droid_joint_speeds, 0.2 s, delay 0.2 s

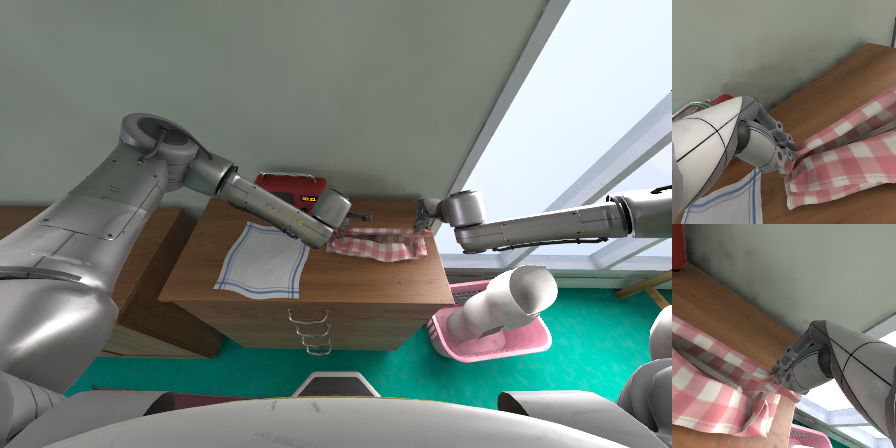R joints 69 70 -107 118 17 -48 106, 606 -281 942, 0 5 -100, 100 -3 0, 0, tips 17 43 134, 26 53 135, 6 55 135, -11 51 131. L joints 83 31 -110 108 31 -64 121, 611 -26 939, 0 -6 -100, -100 4 0, 0, tips 17 -41 134, 26 -52 135, 8 -52 135, -12 -51 132. Torso joints 831. Base. Head 0 50. Camera 138 -6 1529, 63 0 -78, 0 -100 0

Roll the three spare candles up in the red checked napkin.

[-0.22, 0.04, -0.06, 0.16, -0.38, -0.13, 0.22, 1.00, 0.000, 0.000, 0.000, 0.000, 0.000, 0.000, 0.000, 0.000, 0.000, 0.000, 0.000, 0.000, -0.13, -0.04, -0.08, 0.18, -0.21, -0.21, 0.19, 1.00, 0.000, 0.000, 0.000, 0.000, 0.000, 0.000, 0.000, 0.000, 0.000, 0.000, 0.000, 0.000, -0.008, 0.000, 0.000, 0.00, 0.00, 0.00]
